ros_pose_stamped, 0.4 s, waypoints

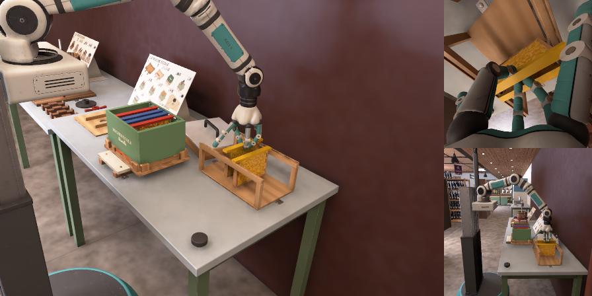R 653 -241 148, 1 0 -100, 0 -100 0, 19, tips 0 -18 147, 110 -36 132, 10 15 147, -9 14 147, -109 -36 132. Base. Camera -189 -1037 718, 60 65 -46, 75 -65 6
pose: {position: {x: 0.6527, y: -0.2415, z: 0.1484}, orientation: {x: 1.000, y: -0.001, z: 0.003, w: 0.002}}
gripper: {position: 0.0192}
thumb: {thumb_x: 0.0000, thumb_y: -0.0183, thumb_z: 0.1470}
index: {index_x: 0.1096, index_y: -0.0356, index_z: 0.1322}
middle: {middle_x: 0.0098, middle_y: 0.0145, middle_z: 0.1467}
ring: {ring_x: -0.0094, ring_y: 0.0142, ring_z: 0.1469}
little: {little_x: -0.1089, little_y: -0.0356, little_z: 0.1324}
base: {forward: 0.0000, left: 0.0000, turn_left: 0.000}

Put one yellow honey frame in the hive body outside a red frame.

pose: {position: {x: 0.6518, y: -0.2409, z: 0.2272}, orientation: {x: 1.000, y: -0.001, z: 0.002, w: 0.001}}
gripper: {position: 0.0044}
thumb: {thumb_x: 0.0000, thumb_y: -0.0135, thumb_z: 0.1449}
index: {index_x: 0.1073, index_y: -0.0345, index_z: 0.1336}
middle: {middle_x: 0.0099, middle_y: 0.0123, middle_z: 0.1456}
ring: {ring_x: -0.0079, ring_y: 0.0106, ring_z: 0.1449}
little: {little_x: -0.1029, little_y: -0.0336, little_z: 0.1374}
base: {forward: -0.0001, left: 0.0001, turn_left: 0.000}
